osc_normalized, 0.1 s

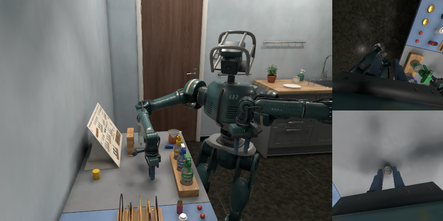R 472 -192 29, 1 1 -100, -57 -82 -1, 26. L 336 204 248, 0 0 -100, 70 -72 0, 32. Base. Camera 1259 517 753, -74 -58 -33, -62 79 1

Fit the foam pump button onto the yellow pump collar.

[0.000, 0.000, 0.000, 0.000, 0.000, 0.000, 1.00, 0.000, 0.000, 0.000, 0.000, 0.000, 0.000, 0.43, 0.000, 0.000, 0.000]
